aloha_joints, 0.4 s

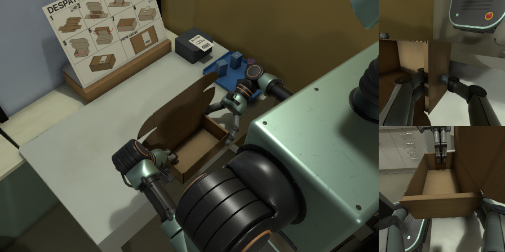R joints 11 9 71 69 -96 -12, 437 -104 40, -13 87 -47, 99 15 0, 116, tips 0 -67 147, 12 67 147, -12 66 147. L joints -5 -3 106 27 -95 -77, 409 105 37, 9 -50 -86, -14 85 -51, 2, tips 0 4 140, 12 -15 146, -12 -15 146. Torso joints 716. Base. Camera -22 375 926, 47 -38 -80, -60 -80 3
[-0.085, -0.053, 1.858, 0.480, -1.661, -1.342, 0.02, 0.000, 0.004, 0.140, 0.012, -0.015, 0.146, -0.012, -0.015, 0.146, 0.191, 0.156, 1.244, 1.212, -1.681, -0.213, 0.92, 0.000, -0.067, 0.147, 0.012, 0.067, 0.147, -0.012, 0.066, 0.147, 0.716, 0.000, 0.000, 0.000]

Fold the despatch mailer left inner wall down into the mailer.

[-0.082, -0.069, 1.834, 0.439, -1.657, -1.352, 0.00, 0.000, -0.006, 0.134, 0.012, 0.002, 0.139, -0.012, 0.003, 0.139, 0.195, 0.158, 1.243, 1.214, -1.683, -0.210, 0.80, 0.000, -0.060, 0.148, 0.012, 0.062, 0.149, -0.012, 0.060, 0.148, 0.715, 0.000, 0.000, 0.000]
